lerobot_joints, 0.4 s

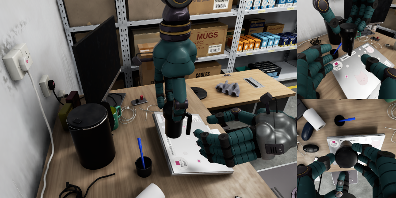R joints -29 57 -38 78 14 55 93, 799 -117 278, -1 -1 -100, -10 -100 1, 72, tips 0 -51 231, 37 28 234, 0 49 234, -37 38 235. L joints -11 61 -20 129 -36 -75 82, 699 -29 215, 72 -60 -34, -64 -77 0, 92, tips 0 62 232, 37 -59 235, 0 -59 235, -37 -59 235. Torso joints 183. Camera 987 419 682, -16 -82 -55, -98 22 -4
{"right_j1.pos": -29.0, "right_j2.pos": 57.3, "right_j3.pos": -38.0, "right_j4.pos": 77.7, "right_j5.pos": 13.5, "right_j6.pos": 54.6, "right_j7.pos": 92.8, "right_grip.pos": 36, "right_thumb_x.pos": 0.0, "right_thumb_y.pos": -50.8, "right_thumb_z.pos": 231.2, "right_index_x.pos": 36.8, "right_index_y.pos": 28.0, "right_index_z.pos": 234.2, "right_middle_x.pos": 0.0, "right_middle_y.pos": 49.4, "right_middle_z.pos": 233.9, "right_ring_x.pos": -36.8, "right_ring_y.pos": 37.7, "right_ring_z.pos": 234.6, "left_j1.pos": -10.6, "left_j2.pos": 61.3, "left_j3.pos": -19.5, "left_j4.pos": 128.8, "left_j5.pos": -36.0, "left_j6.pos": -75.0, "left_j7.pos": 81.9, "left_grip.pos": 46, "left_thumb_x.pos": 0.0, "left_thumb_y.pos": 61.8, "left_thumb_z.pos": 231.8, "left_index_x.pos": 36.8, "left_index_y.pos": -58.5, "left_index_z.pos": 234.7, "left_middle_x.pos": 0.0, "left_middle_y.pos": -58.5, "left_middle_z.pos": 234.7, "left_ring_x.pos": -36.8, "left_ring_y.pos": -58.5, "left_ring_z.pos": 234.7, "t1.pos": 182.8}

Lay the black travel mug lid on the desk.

{"right_j1.pos": -29.0, "right_j2.pos": 57.2, "right_j3.pos": -38.1, "right_j4.pos": 77.6, "right_j5.pos": 13.5, "right_j6.pos": 54.7, "right_j7.pos": 92.8, "right_grip.pos": 28, "right_thumb_x.pos": 0.0, "right_thumb_y.pos": -12.7, "right_thumb_z.pos": 219.3, "right_index_x.pos": 36.9, "right_index_y.pos": 9.6, "right_index_z.pos": 228.2, "right_middle_x.pos": 0.0, "right_middle_y.pos": 29.5, "right_middle_z.pos": 229.9, "right_ring_x.pos": -36.9, "right_ring_y.pos": 16.6, "right_ring_z.pos": 228.5, "left_j1.pos": -12.0, "left_j2.pos": 62.1, "left_j3.pos": -19.0, "left_j4.pos": 126.4, "left_j5.pos": -34.5, "left_j6.pos": -73.3, "left_j7.pos": 83.1, "left_grip.pos": 43, "left_thumb_x.pos": 0.0, "left_thumb_y.pos": 55.1, "left_thumb_z.pos": 231.4, "left_index_x.pos": 36.9, "left_index_y.pos": -54.3, "left_index_z.pos": 234.3, "left_middle_x.pos": 0.0, "left_middle_y.pos": -54.3, "left_middle_z.pos": 234.2, "left_ring_x.pos": -36.9, "left_ring_y.pos": -54.3, "left_ring_z.pos": 234.2, "t1.pos": 182.1}
